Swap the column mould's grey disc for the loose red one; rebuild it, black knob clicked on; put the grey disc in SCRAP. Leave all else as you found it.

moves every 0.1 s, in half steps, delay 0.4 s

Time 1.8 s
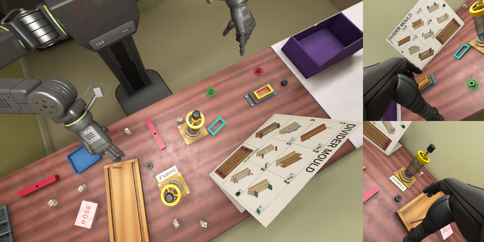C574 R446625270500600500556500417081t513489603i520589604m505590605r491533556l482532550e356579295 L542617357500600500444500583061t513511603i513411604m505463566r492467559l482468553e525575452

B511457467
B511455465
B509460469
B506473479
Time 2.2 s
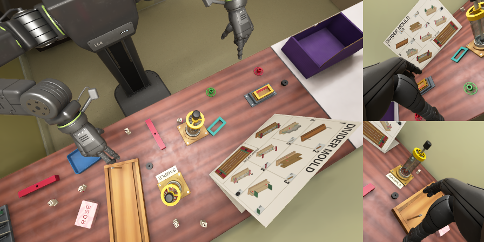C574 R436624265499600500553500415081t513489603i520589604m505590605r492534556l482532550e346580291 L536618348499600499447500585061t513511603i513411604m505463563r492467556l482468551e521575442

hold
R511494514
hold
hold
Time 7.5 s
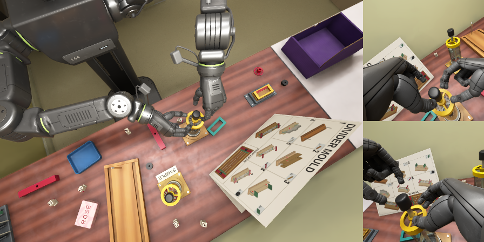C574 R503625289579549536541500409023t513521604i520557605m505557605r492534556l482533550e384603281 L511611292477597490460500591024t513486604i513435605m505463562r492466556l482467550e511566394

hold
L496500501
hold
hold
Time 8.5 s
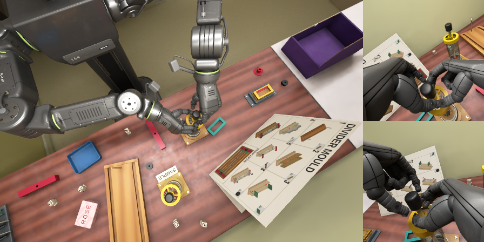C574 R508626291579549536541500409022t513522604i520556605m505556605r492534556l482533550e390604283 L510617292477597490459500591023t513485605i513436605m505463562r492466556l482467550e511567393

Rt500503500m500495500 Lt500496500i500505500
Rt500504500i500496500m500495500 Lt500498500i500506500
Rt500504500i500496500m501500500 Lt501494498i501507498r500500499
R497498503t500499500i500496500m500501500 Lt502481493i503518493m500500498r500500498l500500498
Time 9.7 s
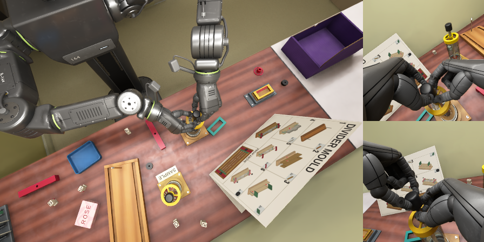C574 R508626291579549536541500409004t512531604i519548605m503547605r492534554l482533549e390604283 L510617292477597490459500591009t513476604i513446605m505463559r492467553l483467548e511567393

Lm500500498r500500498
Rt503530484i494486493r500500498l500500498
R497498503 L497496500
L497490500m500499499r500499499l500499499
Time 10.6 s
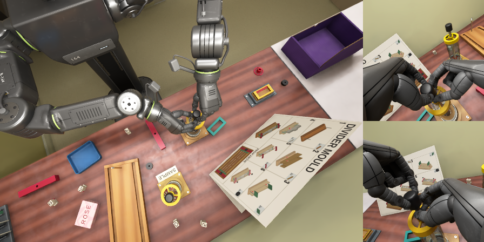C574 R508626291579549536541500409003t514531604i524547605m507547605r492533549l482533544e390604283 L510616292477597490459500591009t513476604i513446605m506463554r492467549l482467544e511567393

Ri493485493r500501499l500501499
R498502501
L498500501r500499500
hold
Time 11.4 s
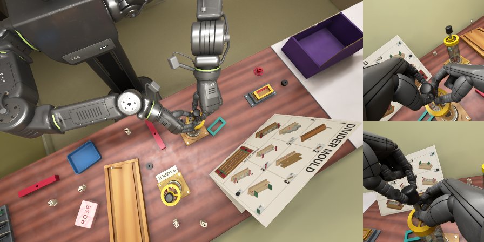C574 R508626291579549536541500409003t514532604i520548605m507547605r492535547l482535543e390605283 L510614292477597490459500591010t512476604i513446605m505462553r491465547l482465543e511566393

Rt500499500i500501500m500501500r500499500 L501484551499494498500
R497496503t500499500r500499500 L503506586499488498500
Rt500499500i500502500m500502500 L503538604499484498500
Rt500499500i500502500m500503500 L500570604500484500500
Rt500495500i500506500m500508500r500500501l500499501 L498598589500484500500t506468486
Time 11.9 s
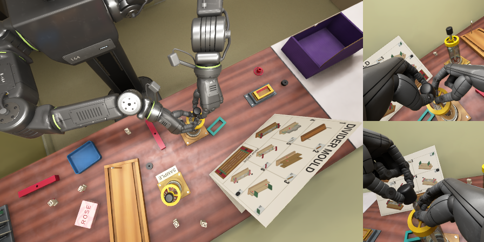C574 R508626291579549536541500409006t514530604i520549605m507547605r492536547l482535543e390604283 L510612295477597489458500591010t512476604i513446605m505462553r491464547l482465543e511566397

R496498498t499489500i500511500m499514500r500499503 L497614572501486502500
Rt499484500i500516500m499516500l500498504 L495624561500486500500
Rt499482500i500518500m499517500r500499506l500499503 L495628553500488500500
Rt499481500i500519500m499516500l501499505 L495630548500488500500
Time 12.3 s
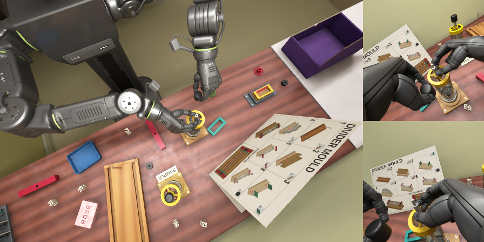C574 R508626292579549536541500409010t514529604i520551605m507550605r492535547l482535543e390604283 L511620310479597486450502587010t512476604i513446605m505462553r491464547l482465543e512571410

Rt500481500i500516500m499517500 L496630545500488500500
Rt500487500r500500502l501499503 L495626538502488499500
L494618531502490499500
Rr500500501l500500501 L495594519
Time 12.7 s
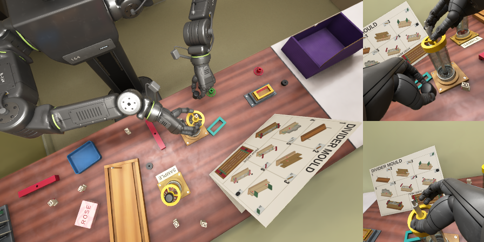C574 R508626291579549536541500409045t513512604i520569605m506569605r492534552l481533546e390604283 L511641320480597484443502582010t515476604i513446605m505462553r491464547l482465543e516585420

L496566511t502469485
L497536505
L498514504
hold
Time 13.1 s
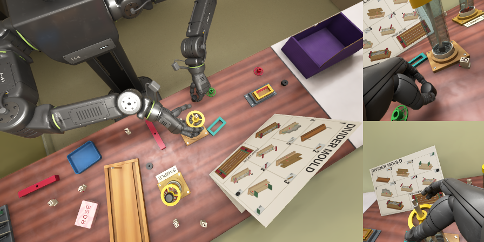C574 R508626291579550536541500409074t513496604i520582605m505583605r492533555l482532550e390604283 L511663326480597483438501578010t515476604i513446605m505462553r491464547l482465543e518602425

hold
hold
R482508494498500501500 Lt500476491i504524490
R470520489498500504500 Lt500491498i501509498
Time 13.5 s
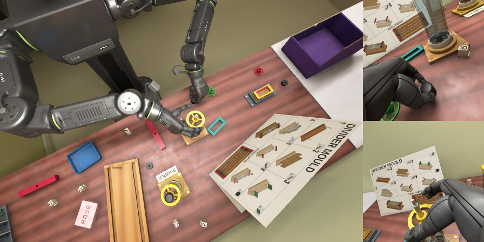C574 R508626291579549536541500409074t513496604i520582605m505583605r492534555l482533550e389604283 L511669327481597483437501578009t515476604i513445605m505462553r491464547l482465543e518612426

R469550487496500508500 Lt500501500i501500500
R481578492495500512500e495524497 Lt500501500i501499500
R498586501494500515500e516524507 Lt500501500i500498500
R515576509493500514500 Lt500502500i500498500
R523550512 Lt500506500i500494500m500500501r500500501l500500501
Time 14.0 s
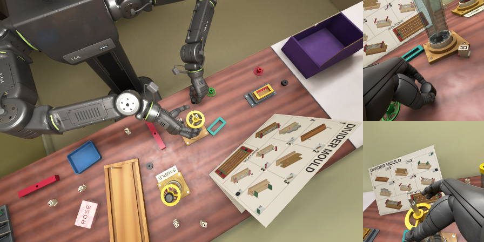C574 R505628290579551535541500409074t513496604i520582605m505583605r492534555l482533550e387606281 L511669327481597483437502578011t515477604i513445605m506462553r491464547l482465543e518612426

R523530515 Lt498512500i500488500m500501505r500501504
R515512511 Lt498515500i500484500m500500505r500501503l501502504
Lt498517500i500483500m500500505r500501505l501503504
L498496501t499516500i500485500m500500505r500501504l501502504
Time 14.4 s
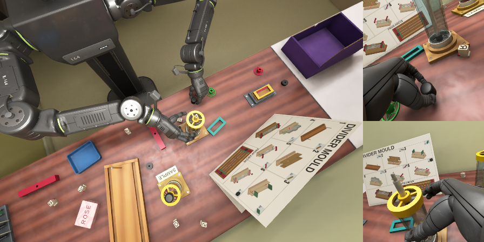C574 R506642290574558534541500409074t513496604i520582605m505583605r492534555l482533550e390610283 L511670327481597483437501578014t515479604i513442605m506462553r491464547l482465543e518612426

L498478501r500501504l500500503e502476496
Re503500500 L499458498498500501500l500500502e502458499
L507450484492502512500r500500502e502470499
L517452468485504523500m500500501l500500501e500516500
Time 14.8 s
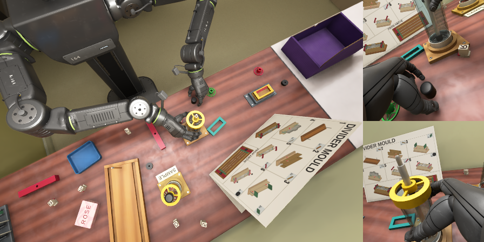C574 R508645292574559533541500409074t513496604i520582605m505583605r492534555l482533550e393611285 L511670327481597483437501578036t514493605i513427606m506463558r491465551l482467546e518612426

L525462451479508531500e499570496
L528474443475508536500t499499500e497606484
L527482439474508537500e495620468
L522490435474510537500
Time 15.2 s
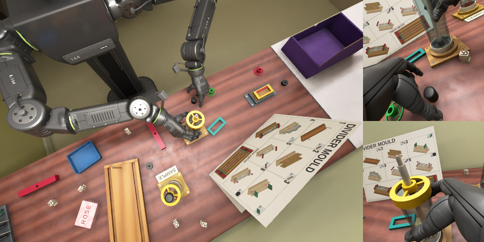C574 R508645291574559533541500409074t513496604i520582605m505583605r492534555l482533550e393611285 L512664325477596481438501578052t513504605i513417605m506463562r492466555l482467549e518608426

L515498433472510536500
L508508431474510537500
L503514431474508537500
L498518432474508534500
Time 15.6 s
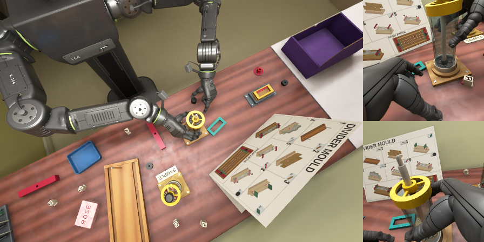C574 R509645292574559533541500409074t513496604i520582605m505583605r492534555l482533550e393611285 L516659316459587472441499581051t513504605i513417605m506463562r492466556l482467550e518621424

L489524442480506526500
L476528455488502517500
L469528469494500508500
L468524477
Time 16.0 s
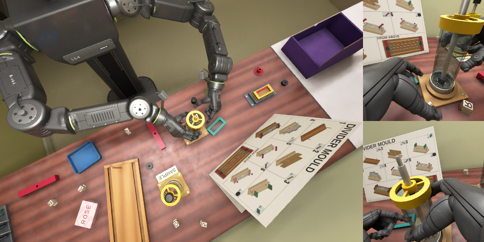C574 R509645291574559533541500409074t513496604i520582605m505583605r492534555l482533550e393611285 L518660303437567462447499585051t512503605i513417605m506463562r492466556l482467550e514643410

L477514488
L488506495
R497500500
hold
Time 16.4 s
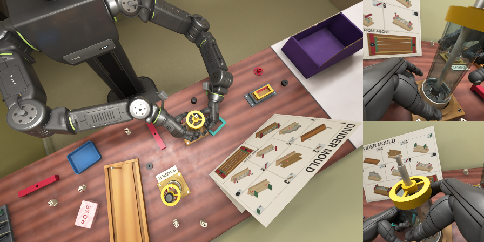C574 R509645291574559533541500409074t513496604i520582605m505583605r492534555l482533550e393611285 L515664295430558459449500586051t512503605i513417605m506463562r492466556l482467550e512649405

hold
hold
Rt500505500i500495500m500495500 Lt500495500i499505500
hold
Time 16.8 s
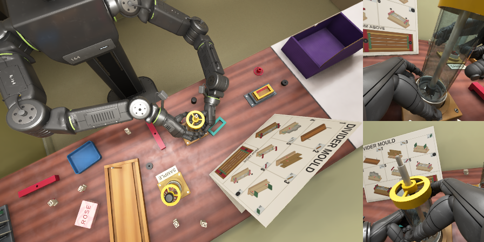C574 R509645291574559533541500409074t513496604i520582605m505583605r492534555l482533550e393611285 L512666293430557458449500586051t512503605i513417605m506463562r492466556l482467550e511650404

Rt500505500i500495500 Li500504500
Rt500505500i500495500m500495500 Lt500496500i500503500
Rt500505500i500495500m500495500 Lt500496500i500504500
Rt500505500i500495500m500495500 Lt500496500
Rt500505500i500495500m500495500 Lt500497500i500503500
Rt500505500i500495500m500495500 Lt500497500i500504500
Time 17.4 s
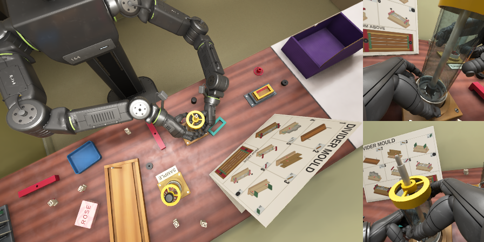C574 R508645291574559533541500409065t513501605i520577605m505578605r492534555l482533550e393611285 L512666293430558458449500586044t512499605i512422606m506463562r492466556l482467550e511650404

Rt500504500i500499500m500495500 Lt500502500
Rt500499500m500495500 Lt500497500
Rt500505500i499497500m500498500 Lt501484499i501514499m500500498r500500498l501500499
Rt501517498i499491499m500493498r500501498l500500498 Lt502472496i503526496m500500497l501500498
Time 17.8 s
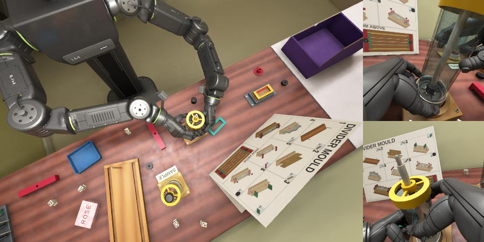C574 R508645291574559533541500409053t513507605i520571605m505572605r492534555l482533550e393611285 L512666293430558458449500586038t512495605i512426606m506463562r492466556l482467550e511650404

R497498503t502529495i499486499m500488497r500500497 Lt502469495i503529495r500500497
Rt502531493i499485498m500486496l501500498 Lt502468493i503531493m500500497l501500498
R497494503t502532493i499483498m500484497r500500498l501500498 Lm500500497r500500498l501500498
R498488501m499484496r500500498 L497500500i503531493r500500498
R497480500r500500498l500500498 Lm500500497r500500498l500500498
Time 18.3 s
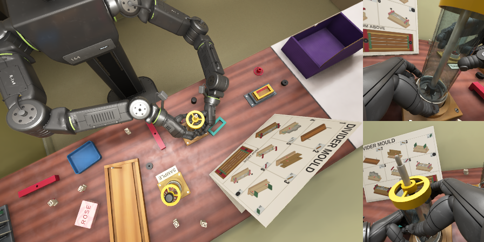C574 R508645291574559533541500409049t513508604i520570605m505569605r492534554l482533549e393611285 L512666293430558458449500586035t512493605i513428605m506463560r492466554l482467548e511650404

R497476500500500500500t503532492r500500498l500500498 L496502501
R496472501 Lm500500498r500500498l500500498
R496472501t505532492r499500498l500500498 Lm500500498r500500498
R494468499 L496502501
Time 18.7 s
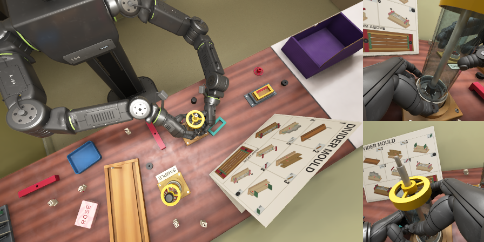C574 R509644291574559533541500409048t511509605i520569605m505569605r492534551l483533547e393610285 L512666293430557458449500586035t513493604i513429605m506463557r492466551l483467546e511650404

R494466499 L496500501
R494470499t508532492r500501499l500501499 Lm500499498r500499498l500499499
R496480501
R496492501
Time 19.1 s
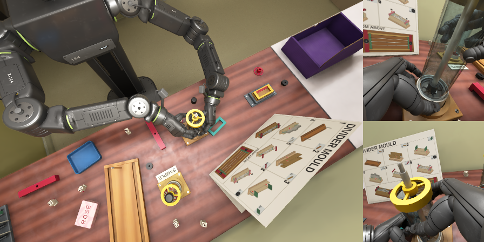C574 R509641292573559533541500409047t509509604i520569605m504569605r492534549l482533544e393608285 L512665293430557458449501586035t516493604i514429605m506463554r492467549l482467544e511650404

hold
Rt502532492r500501499l500501499
hold
R496498501 Lt499474496i502525496r500499500l500499500
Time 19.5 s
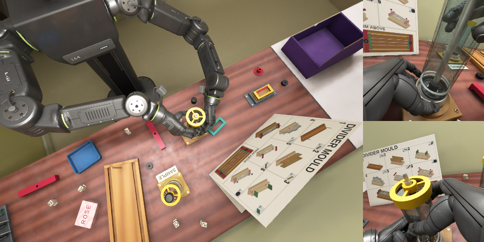C574 R508637291574559533541500409047t514509605i520569606m505569605r492534548l482534544e392606285 L512666293430557458449500586035t514493604i513429605m506462552r492466548l482466543e511650404

R496488501 Lt499490500i500510500
R498474501497500500500 Lt500501500i500499500r500501500l500501500
R498460501t501531492r500501500 Lt500501500i500499500r500501500l500501500
R500450503496500501500 Lt500501500i500498500
R500428503 Lt500502500i500498500
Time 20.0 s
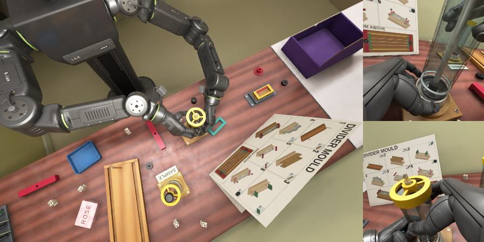C574 R508637291574559533541500409047t514509605i520569606m505569605r492535547l482535543e392606285 L512666293430557458449500586035t514493604i513429605m506462552r492466548l482466543e511650404

R498404501497500500500 Lt500505500i500496500m500500501r500500501l500500501
R497382503 L501492504t499509500i500491500m500501504r500500503
R497370503 L509488508t498508500i499492500m500502506r500501503l500500503
R496366501 L512482511502500496500t498504500i499496500m500502506r500500505
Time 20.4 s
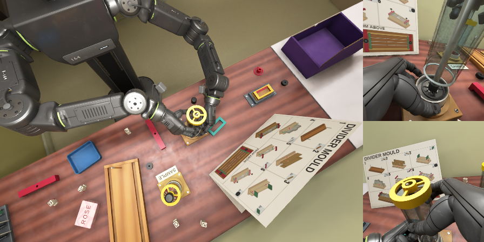C574 R509631291574560532541499409047t513509604i520569606m505569605r492536547l482535543e392602285 L512666293430557458449500586039t515496604i513426605m506462552r492466548l482466543e511650404

R494368499 L510480510505500491500m500500506
R489380480 L504474505510500481500l501501504
R479398455502500499500 L500472500517502473500t500499500r500500502
R468432423504500499500 L493472498520502468500m500500501
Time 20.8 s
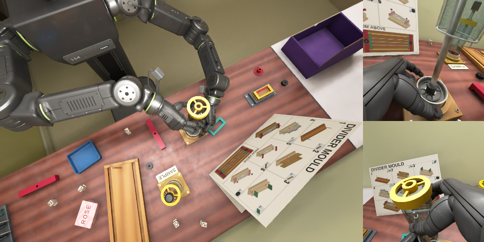C574 R509611291574560531541498409047t513509604i520569606m505569605r492536547l482535543e392588288 L513665294430558458449500586052t514505604i513417605m506464557r492467550l482467545e511650404

R460464401 L492472496522502464500r500500502
R463490404503500500500 L489472496521500462500m500500501l500500501
R469500422503500500500 L489474496521500462500
R480502454 L490478498519500469500
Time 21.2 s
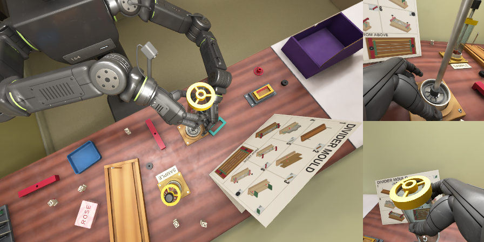C574 R507591287573560532541498409047t513509604i520569606m505569605r492536547l482535543e390581289 L515661295437568463449500586051t513504604i512418606m506463562r492466554l482468549e514644403

R489500480 L493482498515500477500
L494488499509500485500
hold
hold
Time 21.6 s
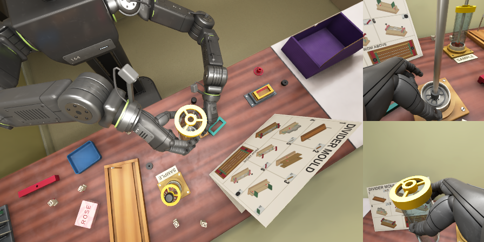C574 R502589272573560533541500409047t513509604i520569606m505569605r492536547l482535543e387584286 L514658294451583471450500586051t513504604i512418606m506463562r492466556l482468550e516641400

hold
hold
hold
hold
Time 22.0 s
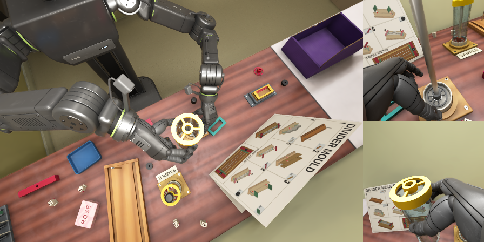C574 R501589270573559533541500409047t513509604i520569606m505569605r492536547l482535543e387584286 L514656294461589477449500586051t513504604i512418606m506463562r492466556l482468550e517639397

hold
L494502499t500497500i500501500
L493506498t500492500i500507500
L493508498t500488500i500511500
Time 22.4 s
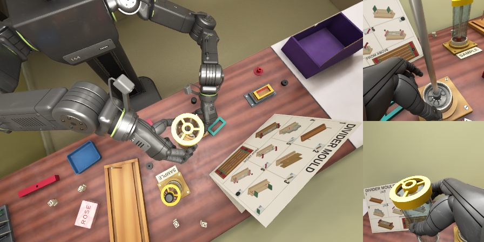C574 R501589270573559533541500409047t513509604i520569606m505569605r492536547l482535543e387584286 L514656294461589477450500586051t513504604i512418606m506463562r492466556l482468550e517639397

L493510498t500488500i500510500
L492510499t500489500i500510500
L490510498500502500500t500490500i500510500
L490508498t500501500i500501500
L493508498t500493499i501508499m500500499r500500499l500499499
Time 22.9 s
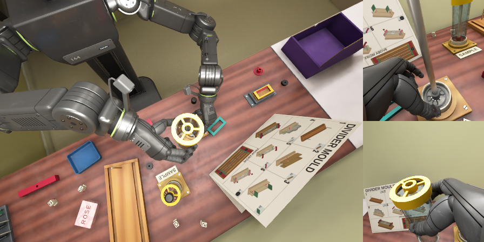C574 R501589270573559533541500409047t513509604i520569606m505569605r492536547l482535543e386584286 L513658294461589477450500586038t513495605i512426606m506463562r492466556l482468550e517640397

L493508498t500501500i500503500m499500500r499500500l500499500
L493510498t500496500i500505500
L492510499t500496499i500505499
L492510499t501483497i502517496m500500498r500500498l500500498
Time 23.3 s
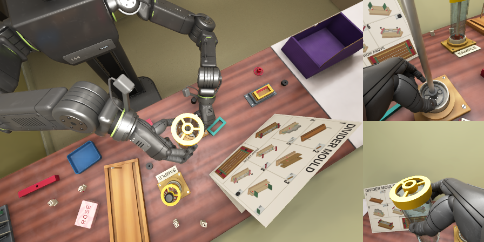C574 R501589270573559533541500409047t513509604i520569606m505569605r492536547l482535543e387584286 L512660293460589478450500587026t513487605i512434606m506463562r492466556l482468550e516640397

L492508499t500499500i500503500m501500500r501500500l500501500
L493508498i499496501
Rt502532493i498483497m501485497 L493506498i498490502r500500501l500500501
Li499495501m500500501
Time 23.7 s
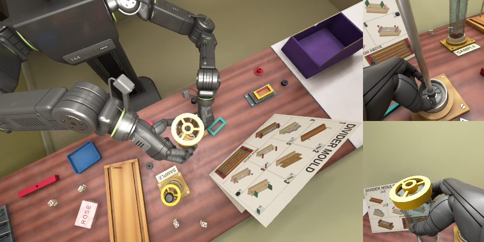C574 R501589270573559533541500409047t513509604i520569606m505569605r492536547l482535543e387584286 L511661293460589478450500587020t513484604i513439605m505463562r491466556l482467550e516641396

Lt500501500
hold
hold
Lt500495500i501508499
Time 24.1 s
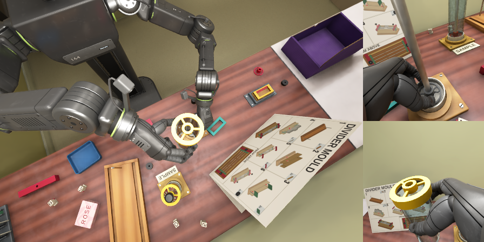C574 R501589270573559533541500409047t513509604i520569606m505569605r492536547l482535543e387584286 L510663292460589478450500587017t513481604i513441605m506463562r492466555l482467550e516642396

hold
hold
Lt500496500i500505500
Lt500497500
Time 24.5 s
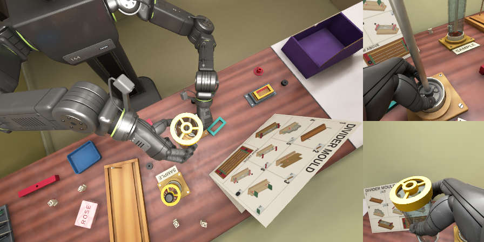C574 R501589270573559533541500409047t511509604i520569605m506569605r492536547l482535543e387584286 L510663292460589478450500587018t513482604i512439606m506463563r492466555l482467550e516642396

Rt505532492i498484497 Lt500497500i500504500
Li500503499
Lt500494498i501507497m500500498r500500498l501500499
Lt501489497i502511496m500500497l501500498
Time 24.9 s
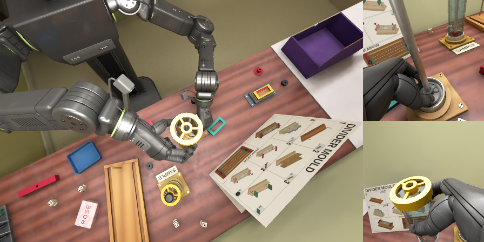C574 R501589270573559533541500409047t511509605i520569605m506569605r492536547l482535543e387584286 L510663292460589478450500587009t513477604i513448606m506463563r492466555l482467550e516642396

Lr500500497
L497494503t501488497m500500497l501500498
L497486503t501492498i501506498m500500497r500500498l500500498
L498478501t500496499i500503499r500500498
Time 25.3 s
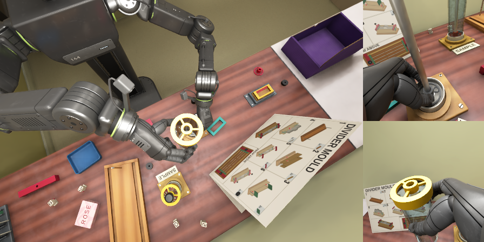C574 R501589270573559533541500409047t513509604i520569605m506569605r492536547l482535543e387584286 L510663292460589478450500587007t513476604i513449605m506463562r492466555l482467549e516642396

L498474501m500500497r500500498l500500498
L498474501i500504499r500499498l500499498
L497474500l500499499
L496478501
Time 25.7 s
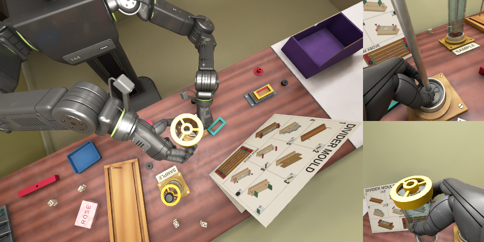C574 R501589270573559533541500409047t513509604i520569605m506569605r492536547l482535543e387584286 L510662292460589478450500587007t513475604i513449605m506463558r492466552l482467547e516642396

hold
hold
hold
L498498501
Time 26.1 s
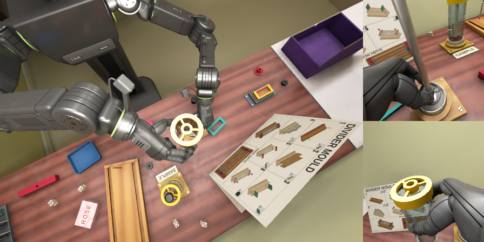C574 R501589270573559533541500409047t513509604i520569605m506569605r492536547l482535543e387584286 L510658292460589478450500587007t513476604i513449605m506463556r492466550l482466545e516640395

hold
Rt502532492m499485496 L498494501
L498476501
L500450500
L500418500e515460480
L500392500e523434481
